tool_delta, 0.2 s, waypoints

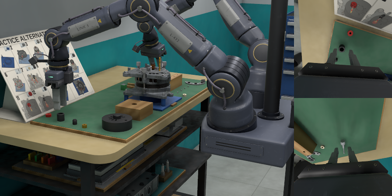R 50 485 2108, 23 94 25, -74 0 67, 30. L -285 480 1560, 0 100 0, 28 0 96, 38. Base. Camera 547, 0 28 96, 100 -1 0

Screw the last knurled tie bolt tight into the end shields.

R509501500500470500500 L500500500 B500500500
